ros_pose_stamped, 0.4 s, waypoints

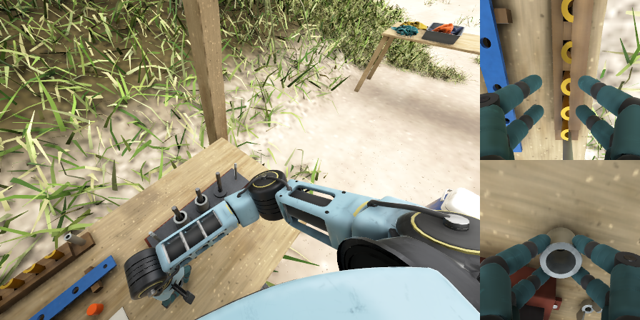R 241 130 44, 1 0 -100, -65 76 -1, 20, tips 20 -17 130, 19 20 131, -19 19 131, -19 -17 130. L 392 583 126, -1 -2 -100, 91 42 -2, 36, tips 18 26 131, 19 -26 131, -19 -26 131, -19 26 131. Base. Camera 125 -24 676, 59 -24 -77, -36 -93 0
right_pose: {position: {x: 0.2414, y: 0.1304, z: 0.0437}, orientation: {x: -0.344, y: 0.939, z: -0.002, w: 0.004}}
right_gripper: {position: 0.0203}
right_thumb: {thumb_x: 0.0198, thumb_y: -0.0167, thumb_z: 0.1302}
right_index: {index_x: 0.0186, index_y: 0.0198, index_z: 0.1309}
right_middle: {middle_x: -0.0186, middle_y: 0.0187, middle_z: 0.1307}
right_ring: {ring_x: -0.0186, ring_y: -0.0171, ring_z: 0.1303}
left_pose: {position: {x: 0.3924, y: 0.5834, z: 0.1256}, orientation: {x: 0.539, y: 0.842, z: -0.009, w: 0.000}}
left_gripper: {position: 0.0357}
left_thumb: {thumb_x: 0.0183, thumb_y: 0.0259, thumb_z: 0.1308}
left_index: {index_x: 0.0186, index_y: -0.0260, index_z: 0.1310}
left_middle: {middle_x: -0.0186, middle_y: -0.0261, middle_z: 0.1310}
left_ring: {ring_x: -0.0186, ring_y: 0.0258, ring_z: 0.1312}
base: {forward: 0.0000, left: 0.0000, turn_left: 0.000}

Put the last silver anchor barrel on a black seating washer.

right_pose: {position: {x: 0.2413, y: 0.1306, z: 0.1107}, orientation: {x: -0.416, y: 0.909, z: -0.002, w: 0.004}}
right_gripper: {position: 0.0054}
right_thumb: {thumb_x: 0.0188, thumb_y: 0.0042, thumb_z: 0.1213}
right_index: {index_x: 0.0186, index_y: -0.0103, index_z: 0.1156}
right_middle: {middle_x: -0.0186, middle_y: -0.0114, middle_z: 0.1144}
right_ring: {ring_x: -0.0186, ring_y: 0.0117, ring_z: 0.1154}
left_pose: {position: {x: 0.3885, y: 0.6211, z: 0.1130}, orientation: {x: 0.539, y: 0.842, z: -0.001, w: -0.001}}
left_gripper: {position: 0.0360}
left_thumb: {thumb_x: 0.0183, thumb_y: 0.0261, thumb_z: 0.1309}
left_index: {index_x: 0.0186, index_y: -0.0259, index_z: 0.1313}
left_middle: {middle_x: -0.0186, middle_y: -0.0262, middle_z: 0.1314}
left_ring: {ring_x: -0.0186, ring_y: 0.0258, ring_z: 0.1314}
